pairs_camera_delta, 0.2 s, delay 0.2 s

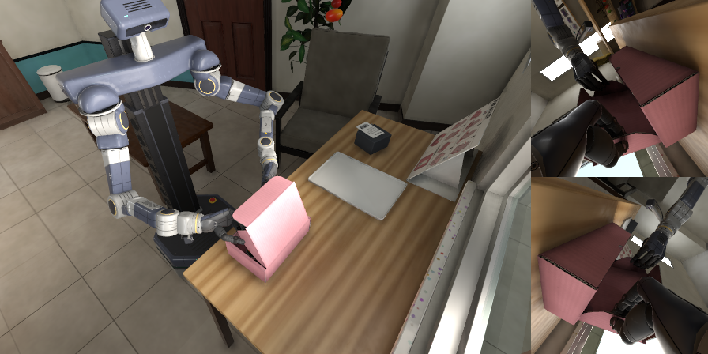R -62 183 823, 80 49 -34, 59 -57 57, 0, tips 16 32 123, 21 44 123, 4 44 122, -12 47 122, -27 49 109. L 70 71 930, 72 56 -41, 69 -52 50, 0, tips 14 -32 123, 21 -44 123, 4 -43 122, -12 -44 119, -27 -49 109. Base. Camera 1621, -2 -71 -70

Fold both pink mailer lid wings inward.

R: position x=-2 y=+6 z=+10 rotation rx=-0.6 ry=+0.6 rz=-0.8 thumb thumb_x=+4 thumb_y=+32 thumb_z=-15 index index_x=-3 index_y=-19 index_z=-11 middle middle_x=+1 middle_y=-8 middle_z=-5 ring ring_x=+0 ring_y=+1 ring_z=+0 little little_x=+0 little_y=+1 little_z=+0 | L: position x=-5 y=+7 z=+10 rotation rx=-0.9 ry=+0.6 rz=-0.4 thumb thumb_x=+5 thumb_y=-33 thumb_z=-15 index index_x=-3 index_y=+21 index_z=-13 middle middle_x=+1 middle_y=+11 middle_z=-8 ring ring_x=+0 ring_y=+0 ring_z=+0 little little_x=+0 little_y=+0 little_z=+0
